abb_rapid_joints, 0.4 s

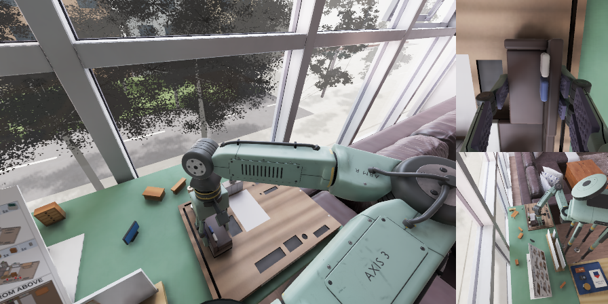R joints 68 108 -79 138 116 -89 46, 503 13 55, -12 -6 -99, -42 91 0, 55. Torso joints 568. Base. Head -4 37. Camera 243 -6 532, 80 -6 -60, -7 -100 0
MoveAbsJ [67.8,108.2,-78.7,138.4,116.0,-89.2,46.0], vmax, fine, tool0;
g_MoveTo 55.3;
Set_torso [568.1];
Set_base [0.0,0.0,0.0];
Set_head [-4.0,37.1];

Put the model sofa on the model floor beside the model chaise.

MoveAbsJ [67.4,107.8,-79.6,138.8,115.0,-88.8,46.1], vmax, fine, tool0;
g_MoveTo 44.5;
Set_base [-0.1,-0.1,0.0];
